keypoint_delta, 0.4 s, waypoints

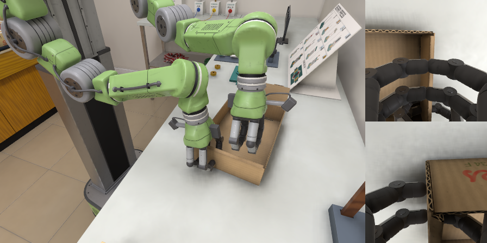R 55 458 389, 21 97 -11, 51 -1 86, 5, tips 19 -6 125, 18 16 127, -18 16 127, -18 -5 127. L 142 377 362, 1 96 -29, -49 -25 -84, 0, tips 19 7 129, 18 -4 129, -18 -5 129, -18 6 129. Base. Camera 1319, -2 62 78, 100 3 0

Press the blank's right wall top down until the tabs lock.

R500501499503500506498501496t500506495i500488494m500483489r500520485 L484528474498497493502499500t499499498i500503497m500504497r500496497 B500500500
